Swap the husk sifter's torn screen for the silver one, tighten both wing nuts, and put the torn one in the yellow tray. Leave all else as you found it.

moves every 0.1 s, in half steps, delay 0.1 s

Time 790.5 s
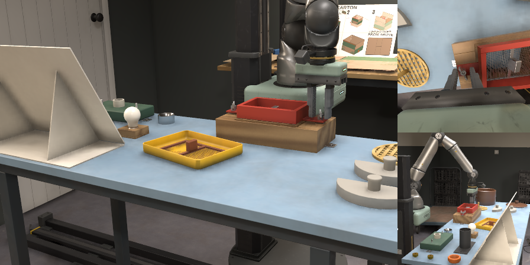C516 R568581547500600500420500560029e578457609

R501410502
R500408500502500499517
R500416500
R500428500501500502518
R500442500
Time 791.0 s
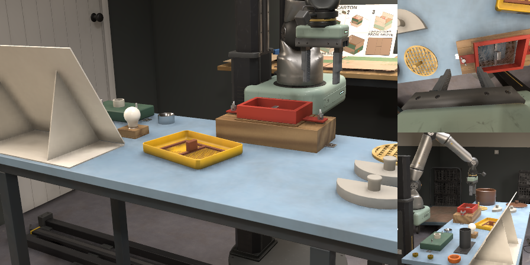C516 R568558547501600500420500560063e578450622

R500456500
R499476498
R499492498
hold
hold
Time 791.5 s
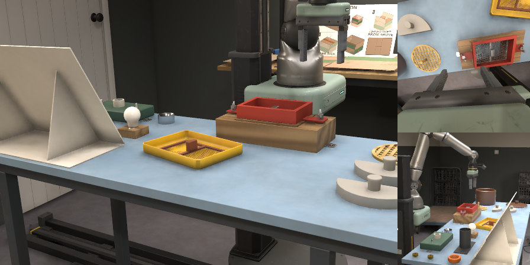C516 R568548547500600500420500560080e578449627

hold
hold
hold
hold
hold
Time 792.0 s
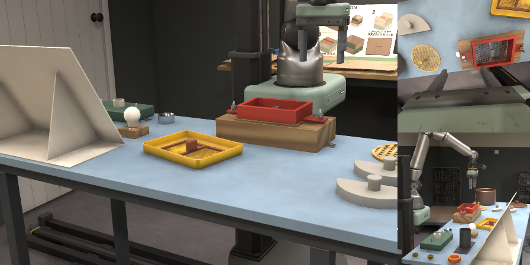C516 R568548547500600500420500560080e578449627

hold
hold
hold
hold
hold
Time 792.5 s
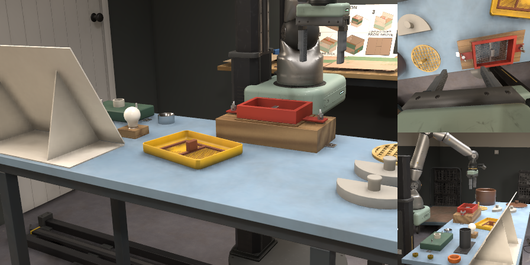C516 R568548547500600500420500560080e578449627

done
